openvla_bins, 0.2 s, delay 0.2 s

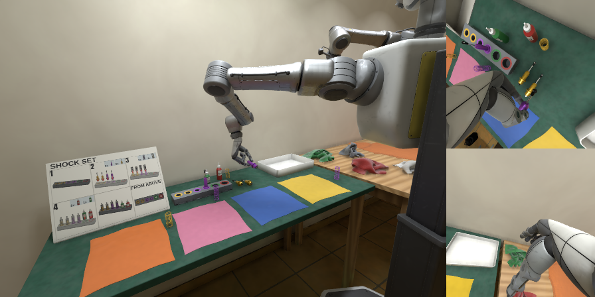R 529 -330 1082, 6 97 25, -6 -25 97, 104, tips 9 -10 133, 25 112 135, 7 113 135, -11 113 131. L 139 75 1080, 76 64 11, 63 -77 9, 4, tips 16 -35 134, 17 -63 135, 7 -49 68, -11 -46 61. Base. Camera 482, -6 -97 -25

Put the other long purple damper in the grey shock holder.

128 128 128 128 128 128 255 128 128 128 128 128 128 128 128 128 128 128 128 107 128 114 152 120 121 0 128 128 128 128 128 128 128 128 128 128 128 128 128 128 128
